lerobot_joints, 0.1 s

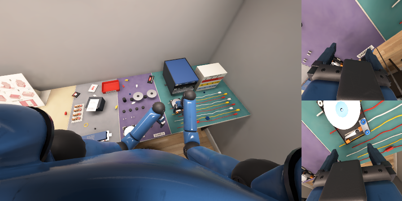R joints -5 10 100 0 -110 0, 491 -184 73, 0 1 -100, 8 -100 -1, 94. L joints -36 3 109 0 -112 0, 376 -2 73, -1 1 -100, -59 -81 0, 94. Torso joints 730. Base. Camera 100 4 821, 52 8 -85, 14 -99 0
{"right_j1.pos": -4.6, "right_j2.pos": 10.1, "right_j3.pos": 99.9, "right_j4.pos": 0.4, "right_j5.pos": -109.8, "right_j6.pos": 0.1, "right_grip.pos": 100, "left_j1.pos": -36.0, "left_j2.pos": 3.2, "left_j3.pos": 108.6, "left_j4.pos": 0.1, "left_j5.pos": -112.0, "left_j6.pos": -0.1, "left_grip.pos": 100, "t1.pos": 730.0, "forward.pos": 0.0, "left.pos": 0.0, "turn_left.pos": 0.0}

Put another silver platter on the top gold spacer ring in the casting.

{"right_j1.pos": -5.2, "right_j2.pos": 9.8, "right_j3.pos": 100.5, "right_j4.pos": 0.1, "right_j5.pos": -110.0, "right_j6.pos": 0.5, "right_grip.pos": 100, "left_j1.pos": -35.8, "left_j2.pos": 2.6, "left_j3.pos": 109.4, "left_j4.pos": 0.2, "left_j5.pos": -112.1, "left_j6.pos": -0.3, "left_grip.pos": 100, "t1.pos": 730.0, "forward.pos": 9.9, "left.pos": -22.7, "turn_left.pos": 0.8}
